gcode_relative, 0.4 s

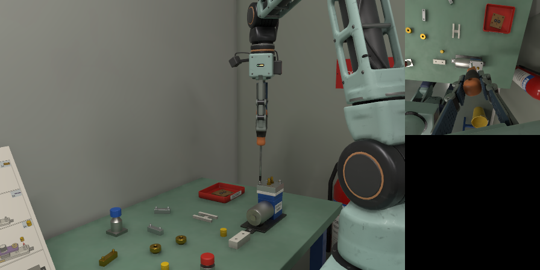R 387 -275 275, 0 0 -100, 37 -93 0, 30. Base. Camera -69 605 402, 59 -79 -16, -80 -60 -2

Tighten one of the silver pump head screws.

G91 G1 X4.5 Y-0.8 Z0.2 A0.2 B0.0 C50.8 S21.1
